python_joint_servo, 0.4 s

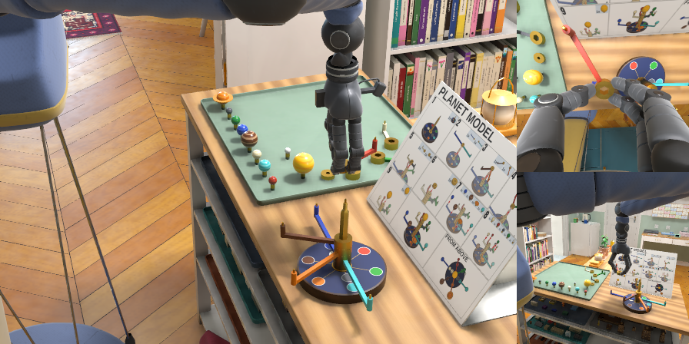R joints 107 47 -119 115 -71 1 -114, 685 -289 174, 2 -2 -100, 0 -100 2, 21, tips 0 -22 175, 15 23 178, -15 21 176. Torso joints 772. Base. Camera 273 -1669 1047, 15 83 -53, 98 -18 -1
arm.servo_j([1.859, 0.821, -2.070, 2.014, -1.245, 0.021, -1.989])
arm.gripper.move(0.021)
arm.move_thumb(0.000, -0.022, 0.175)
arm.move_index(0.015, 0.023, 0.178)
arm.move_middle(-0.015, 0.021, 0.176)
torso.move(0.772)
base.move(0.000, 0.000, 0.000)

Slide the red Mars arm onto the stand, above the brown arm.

arm.servo_j([1.932, 0.976, -2.101, 2.039, -1.299, 0.033, -2.140])
arm.gripper.move(0.007)
arm.move_thumb(0.000, 0.002, 0.165)
arm.move_index(0.015, 0.001, 0.170)
arm.move_middle(-0.015, 0.004, 0.171)
torso.move(0.773)
